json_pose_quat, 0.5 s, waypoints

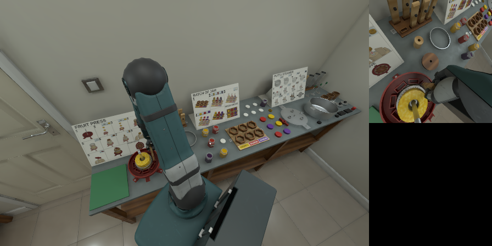R 406 -96 180, 22 56 -80, -42 -69 -59, 0, tips 19 51 118, 23 53 76, 5 53 80. Base. Head -53 49. Camera -13 110 902, 40 -53 -75, -80 -60 0
{"arm": {"position": [0.406, -0.096, 0.180], "rotation": [0.312, -0.918, 0.241, -0.037], "gripper": 0.000, "thumb": [0.019, 0.051, 0.118], "index": [0.023, 0.053, 0.076], "middle": [0.005, 0.053, 0.080]}, "base": [0.000, 0.000, 0.000], "head": [-0.926, 0.853]}

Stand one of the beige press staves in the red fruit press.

{"arm": {"position": [0.406, -0.096, 0.182], "rotation": [0.313, -0.918, 0.241, -0.036], "thumb": [0.021, 0.060, 0.112], "index": [0.022, 0.053, 0.076], "middle": [0.005, 0.054, 0.080]}, "head": [-0.925, 0.853]}
